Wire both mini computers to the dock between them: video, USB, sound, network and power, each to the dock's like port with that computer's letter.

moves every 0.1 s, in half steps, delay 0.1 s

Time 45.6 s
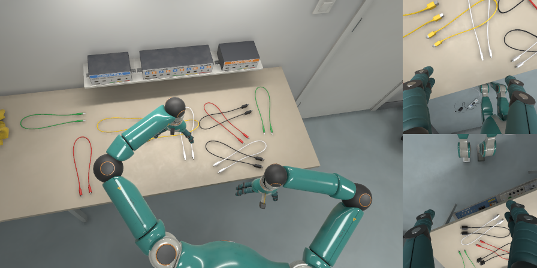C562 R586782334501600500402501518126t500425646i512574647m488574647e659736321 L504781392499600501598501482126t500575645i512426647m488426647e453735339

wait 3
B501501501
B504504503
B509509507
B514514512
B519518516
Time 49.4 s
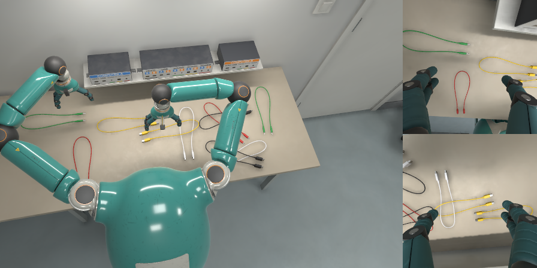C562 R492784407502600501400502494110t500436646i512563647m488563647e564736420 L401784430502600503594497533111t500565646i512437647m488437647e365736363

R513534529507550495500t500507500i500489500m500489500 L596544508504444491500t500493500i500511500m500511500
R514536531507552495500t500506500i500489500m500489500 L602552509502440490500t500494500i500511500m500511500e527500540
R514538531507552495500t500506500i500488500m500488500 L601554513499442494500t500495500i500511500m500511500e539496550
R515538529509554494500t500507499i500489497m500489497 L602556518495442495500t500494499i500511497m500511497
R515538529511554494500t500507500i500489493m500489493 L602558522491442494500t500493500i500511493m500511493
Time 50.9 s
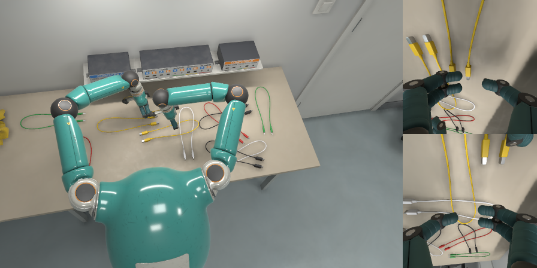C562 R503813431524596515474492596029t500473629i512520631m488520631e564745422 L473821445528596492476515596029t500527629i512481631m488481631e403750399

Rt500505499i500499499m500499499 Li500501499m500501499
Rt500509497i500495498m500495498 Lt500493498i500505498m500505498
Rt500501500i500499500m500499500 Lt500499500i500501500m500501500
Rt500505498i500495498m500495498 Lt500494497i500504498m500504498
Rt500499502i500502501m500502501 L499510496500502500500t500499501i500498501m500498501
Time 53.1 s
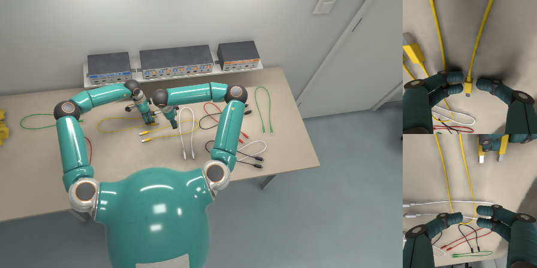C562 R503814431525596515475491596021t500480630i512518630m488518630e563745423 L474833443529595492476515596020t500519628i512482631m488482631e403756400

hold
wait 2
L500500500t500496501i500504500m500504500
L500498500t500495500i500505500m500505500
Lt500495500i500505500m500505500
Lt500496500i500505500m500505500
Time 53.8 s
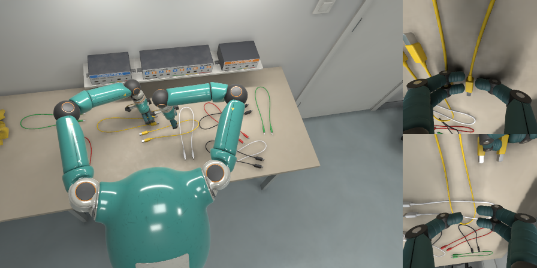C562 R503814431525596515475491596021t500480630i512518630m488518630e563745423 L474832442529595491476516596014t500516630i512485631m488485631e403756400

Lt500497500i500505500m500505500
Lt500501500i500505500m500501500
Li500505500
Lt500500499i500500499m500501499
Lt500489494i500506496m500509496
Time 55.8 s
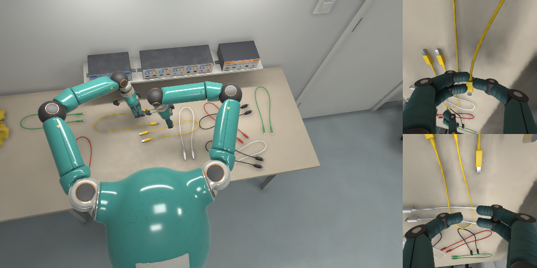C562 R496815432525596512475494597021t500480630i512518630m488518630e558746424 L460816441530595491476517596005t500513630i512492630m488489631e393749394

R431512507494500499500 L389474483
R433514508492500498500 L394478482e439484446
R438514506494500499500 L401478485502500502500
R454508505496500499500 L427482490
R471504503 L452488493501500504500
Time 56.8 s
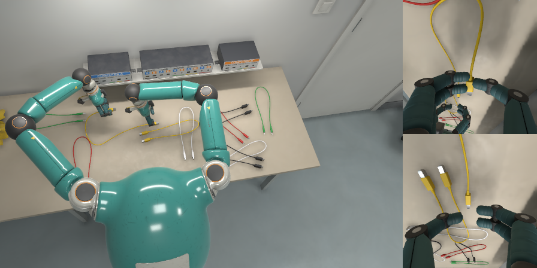C562 R476819433527596506475501597021t500480630i512518630m488518630e535752426 L427809436529595492476516596005t500513630i512492630m488489631e372745377

R498520498492502498500
R496532497488504498500e485520501
R496538497486504497500e484522501
R498538498490504498500
R498534500494502499500
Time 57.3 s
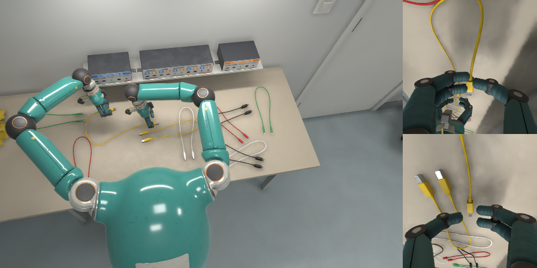C562 R475827433529595495478511597021t500480630i512518630m488518630e532757426 L427809436529595492476516596005t500513630i512492630m488489631e372745377

R500526500
R500516500
hold
R500502500
hold
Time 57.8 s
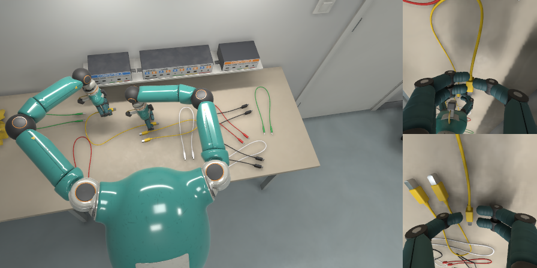C562 R475831433530595494478513597021t500480630i512518630m488518630e531760426 L427809436529595492476516596005t500513630i512492630m488489631e372745377

hold
R500502500
R500508500
R500512500
R500512500
R500510500
R500510500
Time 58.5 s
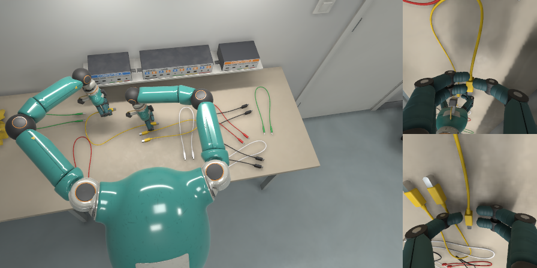C562 R475833433530595494479512597021t500480630i512518630m488518630e531761426 L427809436529595492476516596005t500513630i512492630m488489631e372745377

R500500500
Ri500502502
Ri500502502
hold
R500500500
hold
Rt500506500i500496501m500495500
R500500500
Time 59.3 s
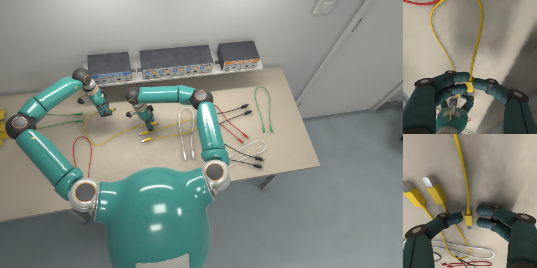C562 R475833433530595494478513597021t500480630i512518630m488518630e531761426 L427809436529595492476516596005t500513630i512492630m488489631e372745377

R500498500i500495500m500495500
Rt500503500i500495500m500495500
Rt500503500i500495500m500495500
Rt500501500i500495500m500495500
Rt500498499i500495500m500501500
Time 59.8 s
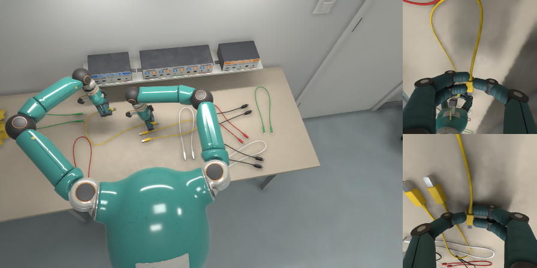C562 R475833433530595494478513597008t500486630i512511631m488512631e531761426 L427809436529595492476516596005t500513630i512492630m488489631e372745377

Rt500502498i500499499m500498499
Rt500513492i500492494m500490494
Rt500521485i500486489m500483489
Rt500524481i500480486m500479485
hold
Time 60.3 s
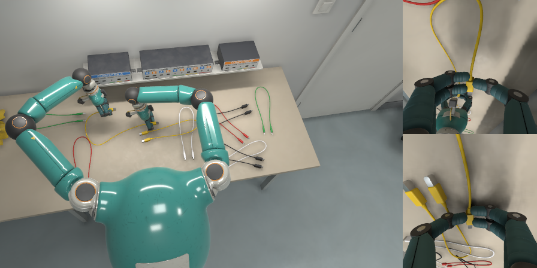C562 R475833433530595494478513597006t500487629i512509630m488511631e531761426 L427809436529595492476516596005t500513630i512492630m488489631e372745377

hold
hold
R500494500m500478485 L502492500506494501500
R500484500 L504480501512486500500
R502462498502500502500 L506466503515472499500
R502444498503498507500 L507456503513460498500
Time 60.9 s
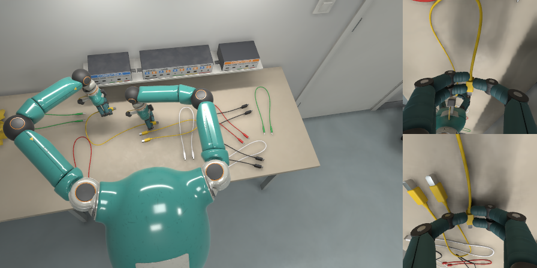C562 R475831433530595494478513597005t500488629i512509631m488512631e531760426 L428807436529596497471511595005t500513630i512492630m488489631e370743375

R506436499511494518500 L512454502503452493500
R510440500519490530500 L514460501492448486500
R514448503525486541500 L518468499482450478500
R516454503527482548500e616476492 L521476496477454471500
R517452505531478551500e622482481 L520482494478458467500
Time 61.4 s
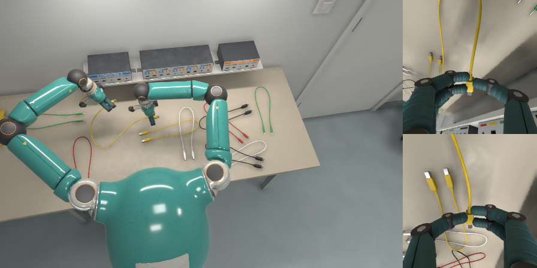C562 R477815433503599511469490595005t500488629i512509631m488511631e554750425 L432795436538592510432521570005t500513630i512492630m488489631e367739368

R517448507533476551500 L518484493478462465500
R522452510533474551500 L515486495477464459500
R530456514531474549500 L515486495480466457500
R538460515534474547500 L513488494482468456500
R546464517536472548500 L513488494485470452500
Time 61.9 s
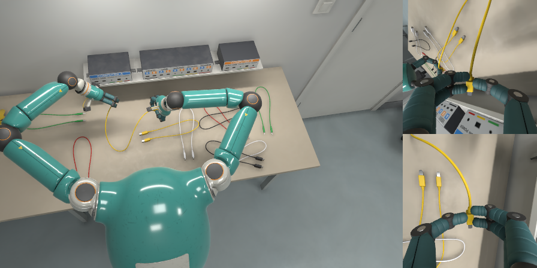C562 R481802437457584533464450579005t500488629i512509631m488511631e582751417 L437791435563577510426555539005t500513630i512492630m488489631e363743364

R549466520538472546500 L513490494487472451500
R551466522538474544500t500524480i500479485m500477484 L513490494489474451500
R551466520537472542500 L514492492489474449500
R548468517536474537500 L512492492493476452500
R535474517527482528500e520472457 L509494496495484464500
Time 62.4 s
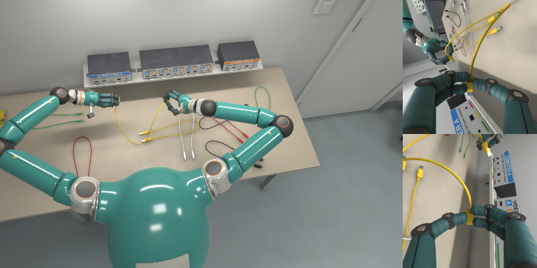C562 R495791443417540539478413543005t500488629i512509631m488512631e613751389 L442787433589540524457589512005t500513630i512492630m488489631e355753353

R522484510515490515500e501464482 L504496499498490479500e494510489
R517486507510492510500 L502498498499494485500
R517492505509492508500 L505498497500496488500
R516498503507494505500 L504500499500496488500
R515494505509494506500 L504498499498494487500
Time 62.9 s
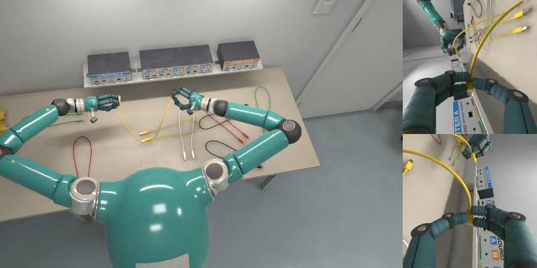C562 R501787445409525535486405529005t500488629i512509631m488512631e613746386 L443786433592524531472596507005t500513630i512492630m488489631e354755351

R515494505509492506500 L504498499498494487500
R515494505509492506500 L505498497500494488500
R527490507515488507500 L507498497499494484500
R555486513523476507500 L508496500499490471500
R578486517528468503500 L511496504499486461500
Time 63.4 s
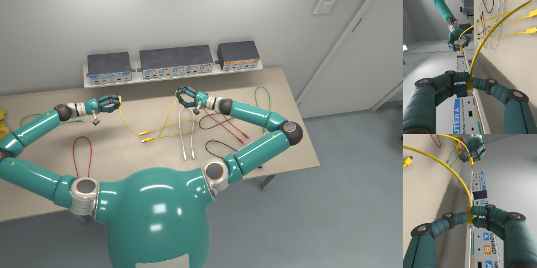C562 R506785446406516529489402518005t500488629i512509631m488512631e614746384 L445785432593512536485599505005t500513630i512492630m488489631e353759349

R576496531525466499500 L506500523499486465500
R556506546516472493500 L498506542501490476500
R524512566507482493500 L490512561501494486500
R498514575e457506567 L487514569
R488512563 L487512557
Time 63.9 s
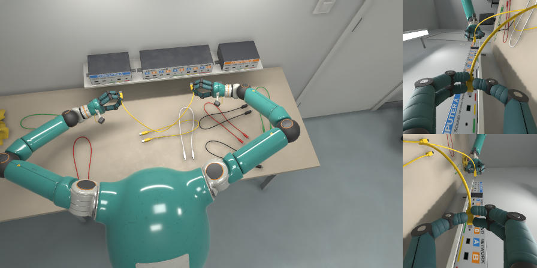C562 R521785458401514506485401497005t500488629i512509631m488512631e609748393 L445785443589488545511599505005t500513630i512492630m488489631e356775356

R492506541 L491508537
R496502520 L497502518
hold
hold
hold
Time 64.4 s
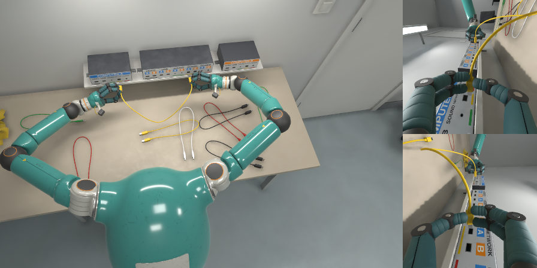C562 R520786466401514506485401497005t500488629i512509631m488512631e605749398 L443787450589488544511599505005t500513630i512492630m488489631e357776359

hold
hold
hold
hold
R500500500501500504500 L500498498500500502500
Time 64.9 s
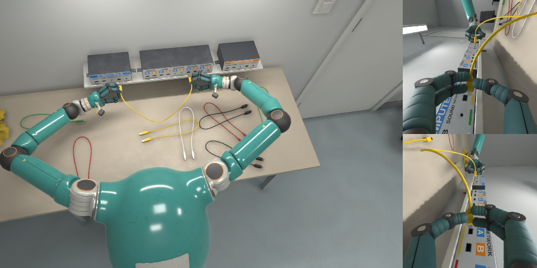C562 R520786466401514506486401497005t500488629i512509631m488512631e605749398 L443787450589488545511599505005t500513630i512492630m488489631e357776359

R500500498500500508500 L501496496
R500502498499500514500 L501492494502500502500
R501502496499500518500 L502490492501502504500
R501502496498500520500 L502490492
R501502496498498522500 L501494494500500502500
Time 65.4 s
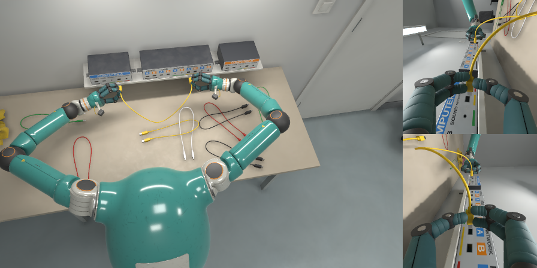C562 R520786465400504507495400498005t500488629i512509631m488512631e605751399 L443785449589490544508600505005t500513630i512492630m488489631e357774358

R500502498499498518500 L498496498
R500500498500500510500
hold
R500500500500500502500
L502500500
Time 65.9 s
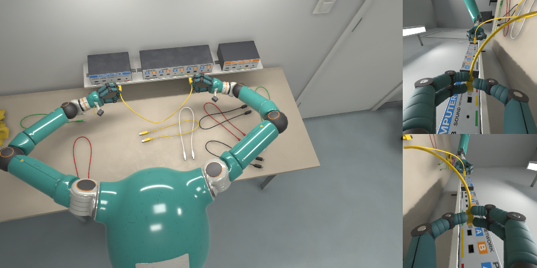C562 R520786465401492506508400499005t500488629i512509631m488512631e605755400 L443784448589491544507600505005t500513630i512492630m488489631e356773358

hold
hold
hold
hold
hold
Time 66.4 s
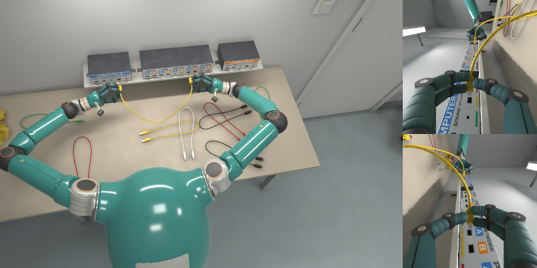C562 R520786465401491506509400499005t500488629i512509631m488512631e605755400 L444784448589491544507600505005t500513630i512492630m488489631e356773358

hold
hold
hold
R499500506 L498500508500500502500
R497502514498500502500 L497500516
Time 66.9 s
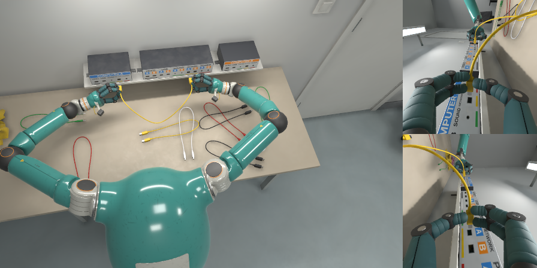C562 R520786465401491506509400499005t500488629i512509631m488512631e604755401 L443784448589491544507600505005t500513630i512492630m488489631e356773358

R493502523497500504500 L495500524498500502500
R493502527 L493500527497500504500
R493500525500502502500 L493500527
R494500521 L495500524
R497500516 L497500516
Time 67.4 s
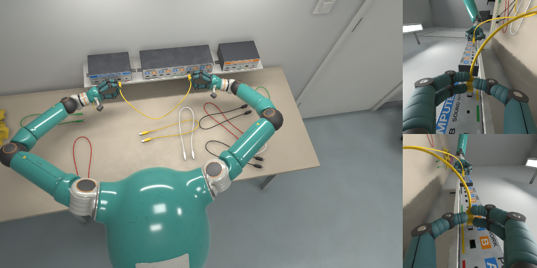C562 R518787471401489507511401500005t500488629i512509631m488512631e601757404 L442784454589494544505600504005t500513630i512492630m488489631e358772362

R498500512 L498500512
R498500510 L498500508
hold
hold
hold
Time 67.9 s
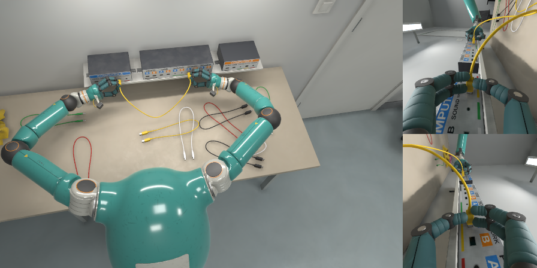C562 R518787473401489507511401500005t500488629i512509631m488512631e599758406 L442784456590494544505600504005t500513630i512492631m488489631e359772364

hold
hold
hold
hold
hold
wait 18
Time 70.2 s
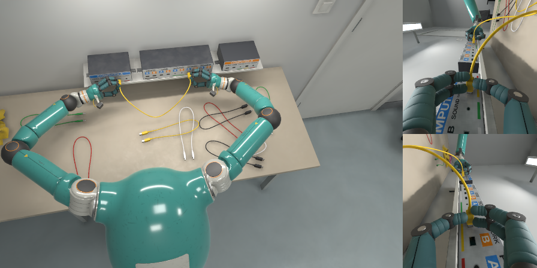C562 R518787473401489507511401500005t500488629i512509631m488512631e599758406 L442784457589494544505600504005t500513630i512492631m488489631e359772364

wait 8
R498500510 L498500508
R499500514 L498500512
R499500518 L495500515
R496502520 L494500519
hold
hold
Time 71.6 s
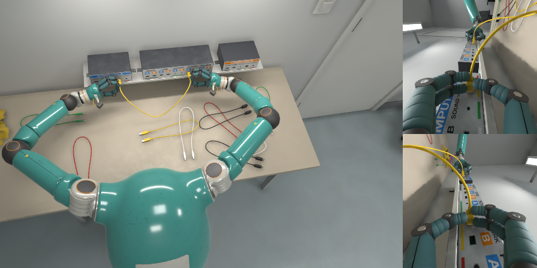C562 R518787474401489506511401500005t500488629i512509631m488512631e598759407 L442784458590494544505600504005t500513630i512492631m488489631e360772365

R500500512
hold
hold
R497500516 L495500515
R496500520 L494502521
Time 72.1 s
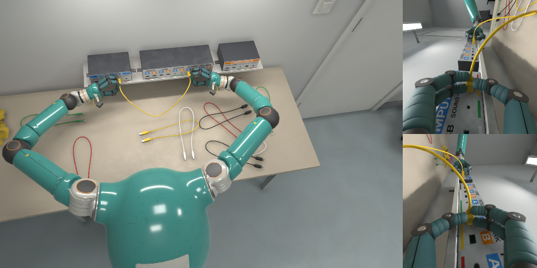C562 R518787474401489506511401500005t500488629i512509631m488512631e598759407 L442784458590494544505600504005t500513630i512492631m488489631e360772365

R498500522 L493502523
hold
R499500514 L495502515
R500500508e500490500 L496502509
L497502507
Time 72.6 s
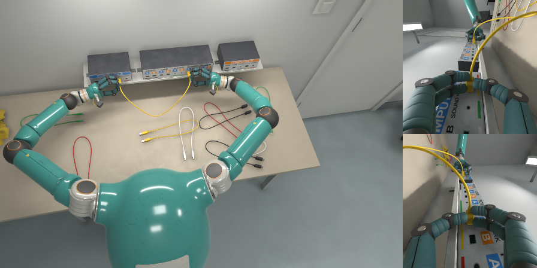C562 R518787474401489506511401500005t500488629i512509631m488512631e598758407 L442784458590494544505600504005t500513630i512492631m488489630e360772365

R498500508
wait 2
R501500506 L497500506
R501500504 L497500504
R502500502 L498502502
R502500500 L498502500
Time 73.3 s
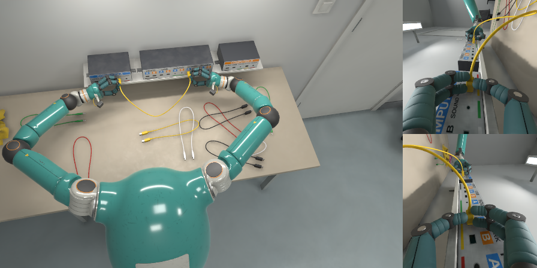C562 R518787474401489507511401500005t500488629i512509631m488512632e598758407 L442784458589494544505600504005t500513630i512492631m488489631e360772365

hold
Lt500475478i500521485m500523485
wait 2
Rt500522482i500481486m500479485 Lt500477481i500518487m500521487
Rt500512491i500492493m500489492 Lt500488491i500507494m500510494
Rt500498498i500505498m500502497 Lt500502499i500494499m500497499
Rt500492500i500510499m500507499 Lt500508501i500489500m500493500
R502500498t500491501i500511501m500508500 Lt500509500i500488500m500492500
Ri500507501 L500498498i500492500m500493500
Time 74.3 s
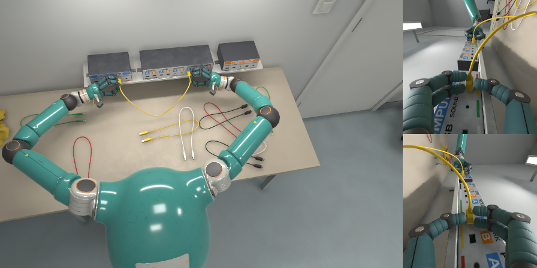C562 R518787474401489507511401500014t500484629i512515630m488515630e598758407 L441785458589494545505600504015t500517630i512485630m488484630e360772364

Rt500498501 Lt500502499i500497500m500497500
Rm500501500 L500498500m500500501
Rt500501500 Li500501500m500501500
Lt500499500
hold
Ri500499500
R501500496 L501500496
R502500488 L502500488
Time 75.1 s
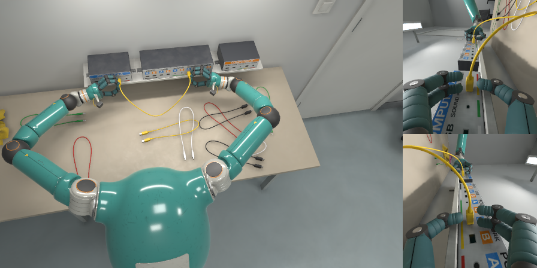C562 R518787474401489507511401500022t500480630i512519630m488519631e598758407 L441785458589494544505600504022t500520629i512481630m488481631e360772364

R507500473 L503500474
R514500458 L504500458
R523498445 L503498442e478484457
R531494433 L500492429
R536492428498502500500 L497490420502500500500
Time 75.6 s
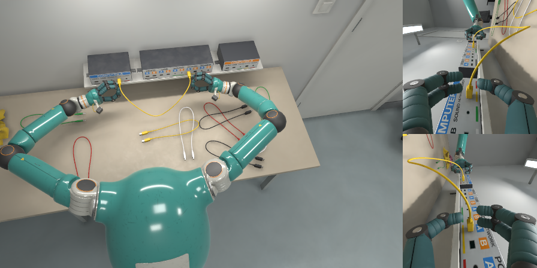C562 R522786463401489507511401500022t500480630i512518630m488519631e607754397 L442784447589494545505600504022t500520629i512481630m488481631e355769354

R538490430496506497500 L498490416504500501500
R525496454493516493500 L510492429512494502500
R504506491484532487500 L531498455523488507500
R486518520477542483500 L552504482531482518500
R479526533472548478500 L567506499533478531500
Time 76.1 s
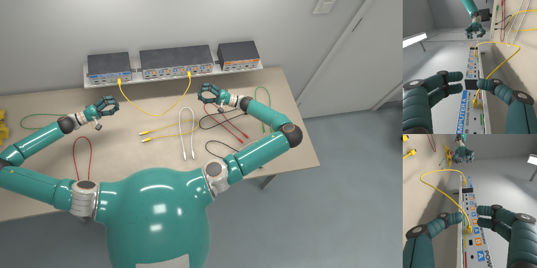C562 R528785452402496522506400506022t500480630i512518630m488519631e616749382 L444782430587492549502599513022t500520629i512481630m488481631e351769343

R479532533466548473500 L568502505531480543500
R485536524463544468500 L560496505523486551500
R491538513464538467500 L550492506516492552500e514486552
R496538501468530467500 L538492503509500549500e514458552
R497536495470526468500 L531496500503506547500e511440547
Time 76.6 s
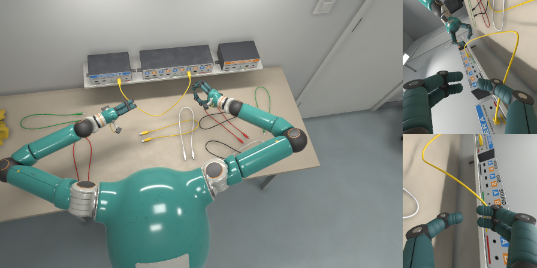C562 R524796460425535556487409539022t500480630i512518630m488519631e617747378 L462782431578513561458583536022t500520629i512481630m488481631e355777354

R500534492468526463500 L529496497503514549500e517424548
R503538484463526458500 L529500495502522551500e527422552
R509536475462526454500 L529502495500530553500
R513534466465522450500 L530506494498536551500
R517528463466520447500 L528506493499542547500
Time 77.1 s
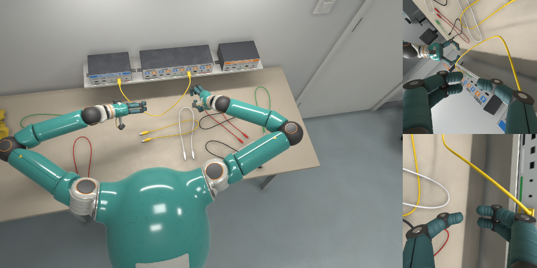C562 R525805456455571554472432567022t500480630i512518630m488519631e613745385 L469783430574545550433558546022t500520629i512481630m488481631e360761365

R522524459466520445500 L528510493498546542500
R526514458468518443500 L528510491496548540500
R531508457470514443500 L528512491495550538500
R535500458474512444500 L526514493494550533500
R533494464478510445500e436482549 L524514492492548529500
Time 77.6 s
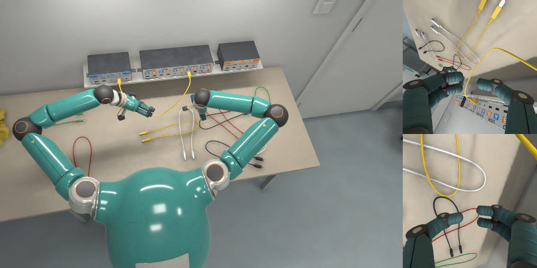C562 R534811443512595530459477588021t500480630i512518630m488519631e596742405 L477787427563577514443532576022t500520629i512481630m488481631e377756385

R528492471482508454500e444484538 L520510494494540521500
R520492481490504469500e461490523 L513506496497526514500
R510496490495502485500 L506504499498514508500
hold
R500500500498500498500 L500502500
